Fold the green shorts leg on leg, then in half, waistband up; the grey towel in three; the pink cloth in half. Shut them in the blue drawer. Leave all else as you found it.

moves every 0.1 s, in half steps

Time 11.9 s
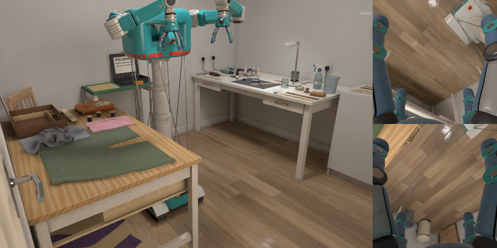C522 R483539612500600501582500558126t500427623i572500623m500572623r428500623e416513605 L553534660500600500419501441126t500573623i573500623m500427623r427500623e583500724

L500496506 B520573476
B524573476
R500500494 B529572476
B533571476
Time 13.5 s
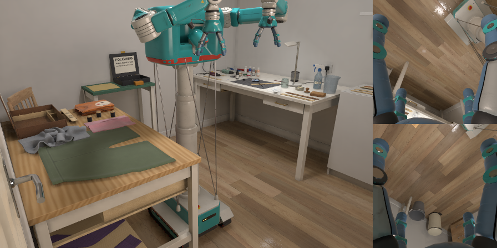C522 R528539548500600501582500558126t500427623i572500623m500572623r428500623e462513540 L599535596500600500419500441126t500573623i573500623m500427623r427500623e629500659

B570557475
B572556475
B573555475
B574553475
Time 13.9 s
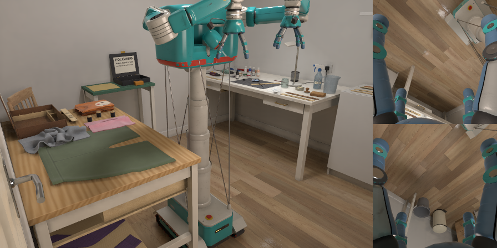C522 R546539523500600501582500558126t500427623i572500623m500572623r428500623e480513515 L617535571500600500419500441126t500573623i573500623m500427623r427500623e647500634

B575552475
L498496501 B576550474
B576549474
B576547474
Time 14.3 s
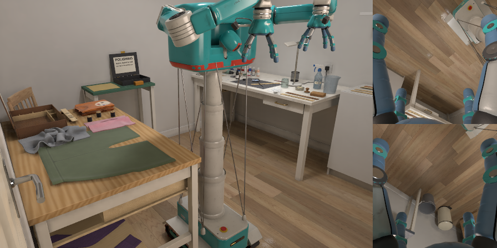C522 R568539493500600501582500558126t500427623i572500623m500572623r428500623e499513488 L638535541500600500419500441126t500573623i573500623m500427623r427500623e666500607

B576546474
B576544474
B576543474
R498498501 B575541474
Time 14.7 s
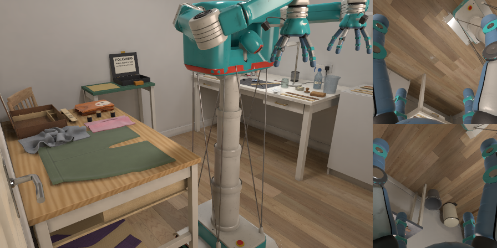C522 R584539469500600501582500558126t500427623i572500623m500572623r428500623e518513461 L655535517500600500419500441126t500573623i573500623m500427623r427500623e685500580

B574540474
L497496503 B573539474
B572537474
B571536473
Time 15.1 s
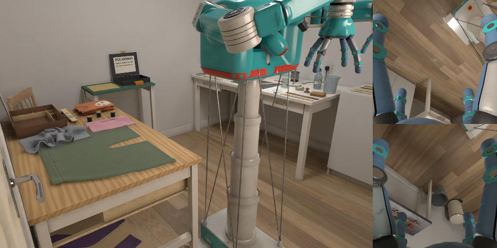C522 R605539440500600501582500558126t500427623i572500623m500572623r428500623e536513435 L675535488500600500419500441126t500573623i573500623m500427623r427500623e703500554

B569534473
B567533473
R497496503 B565532473
B562530473
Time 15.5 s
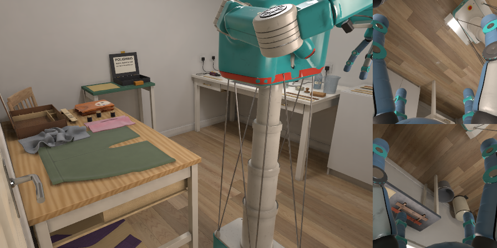C522 R621539417499600501582500558126t500427623i572500623m500572623r428500623e553513411 L692535465500600500419500441126t500573623i573500623m500427623r427500623e720500530

B560529473
B558528473
B555527473
B551526473
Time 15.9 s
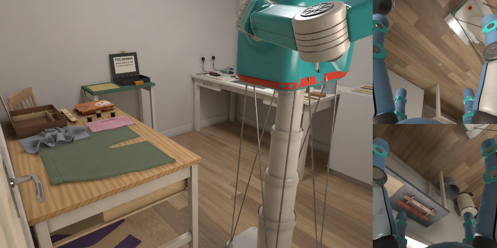C522 R636539396499600501582500558126t500427623i572500623m500572623r428500623e567513391 L706535444500600500419500441126t500573623i573500623m500427623r427500623e735500510

L497496503 B548525473
B546524473
B543523473
R498498501 L498498501 B539523473
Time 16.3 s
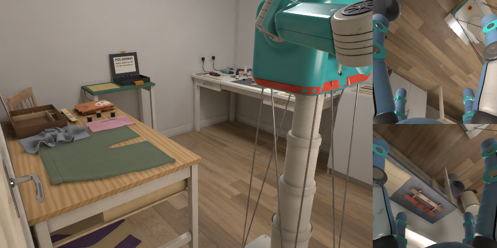C522 R646539383500600501582500558126t500427623i572500623m500572623r428500623e579513374 L716535430500600500419500441126t500573623i573500623m500427623r427500623e746500493

B535522473
B531521473
B527521473
B524520473
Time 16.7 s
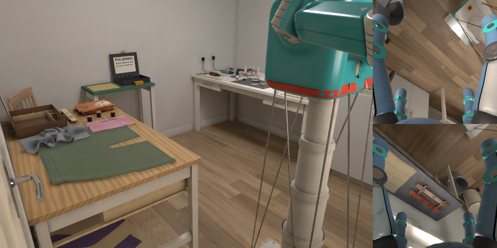C522 R653539371500600501582500558126t500427623i572500623m500572623r428500623e587513363 L724535419500600500419500441126t500573623i573500623m500427623r427500623e754500482

B520520473
B516520473
B512520473
B508519473
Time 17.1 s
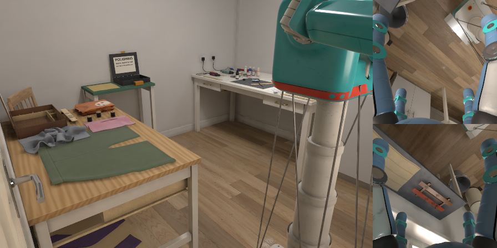C522 R657539364499600501582500557126t500427623i572500623m500572623r428500623e590513357 L728535411500600500418500443126t500573623i573500623m500427623r427500623e758500475

hold
B501518485
B501517493
B502517491
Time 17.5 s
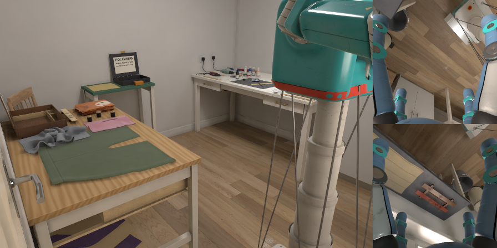C522 R653539364500600501584500554126t500427623i572500623m500572623r428500623e586513358 L725534408500600500416500445126t500573623i573500623m500427623r427500623e759500469

B503516486
B504516480
B506516474
B507515469
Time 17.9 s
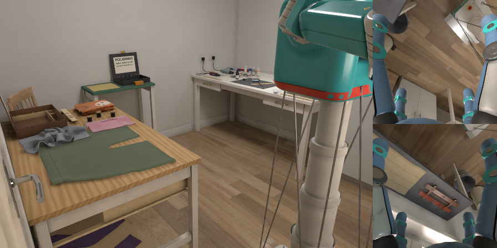C522 R651539361500600501586500551126t500427623i572500623m500572623r428500623e584513358 L725534403500600500414501448126t500573623i573500623m500427623r427500623e760500464

B508514461
B510513457
R497498499 L497498499 B511512453
B512511446
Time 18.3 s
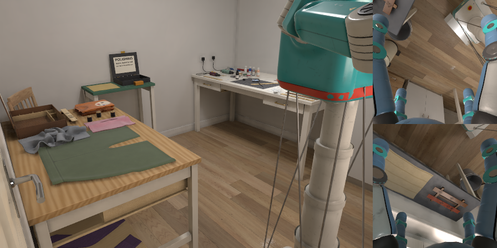C522 R645539357500600501590500544126t500427623i572500623m500572623r428500623e578513359 L722535393500600500411500455126t500573623i573500623m500427623r427500623e761500450

B513509443
L498496501 B515507440
B516505437
R499498498 B517504434
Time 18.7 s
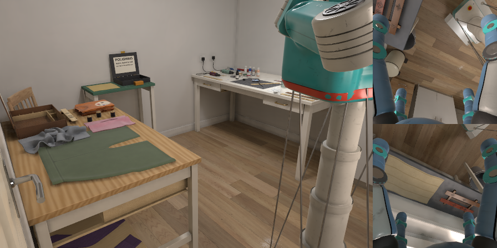C522 R630539350500600501595500530126t500427623i572500623m500572623r428500623e566513362 L712535374500600500405500469126t500573623i573500623m500427623r427500623e761500428

B518502432
L498496501 B519499431
B521497430
B523494433
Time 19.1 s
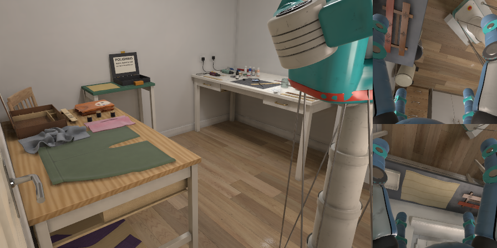C522 R611539347500600501599500511126t500427623i572500623m500572623r428500623e551513370 L696534354500600500401500488126t500573623i573500623m500427623r427500623e754500398

R499498499 B524492434
B524490438
B525487446
B526484451
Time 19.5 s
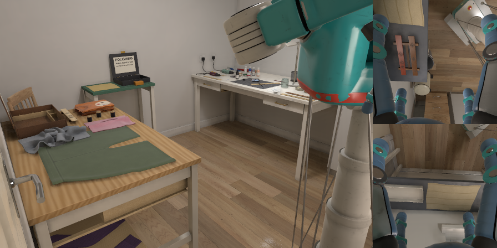C522 R587539346500600501599500487126t500427623i572500623m500572623r428500623e534513384 L671534333501600500401501512126t500573623i573500623m500427623r427500623e738500362

B527482449
B528480446
B529479443
B530476441
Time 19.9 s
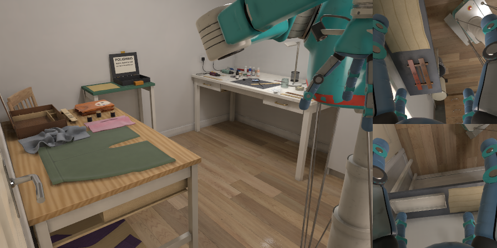C522 R567539348500600501595500468126t500427623i572500623m500572623r428500623e521513397 L647535319500600500405500531126t500573623i573500623m500427623r427500623e715500331

B530474440
L498498502 B530472438
B531469438
B531466437
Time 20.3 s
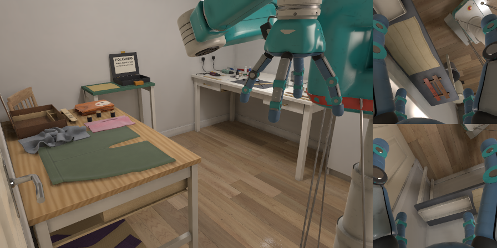C522 R540539356501600501582500443126t500427623i572500623m500572623r428500623e511513414 L609535307500600500417500556126t500573623i573500623m500427623r427500623e683500302

R498498502 B530464436
B530461435
B531458436
B531455435
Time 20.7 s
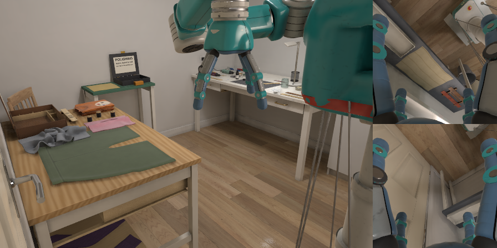C522 R521539368501600500568500426126t500427623i572500623m500572623r428500623e504513433 L577535304500600500432500573126t500573623i573500623m500427623r427500623e642500282

R498498500 B530453433
B530450433
B530447435
L501496502 B530444436
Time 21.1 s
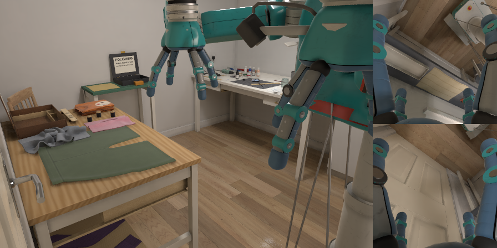C522 R499539389501600500543500410126t500427623i572500623m500572623r428500623e502513454 L534535312500600500456500590126t500573623i573500623m500427623r427500623e596500271

B530441436
R501496502 B531439437
B533436439
B536434439
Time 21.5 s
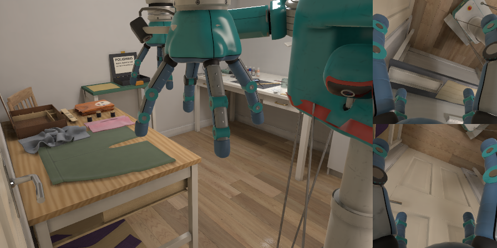C522 R488539412501600500519500402126t500427623i572500623m500572623r428500623e507513474 L503534328500600500480500598126t500573623i573500623m500427623r427500623e552500274

B538432439
B538430438
B537428439
L503496502 B536426443
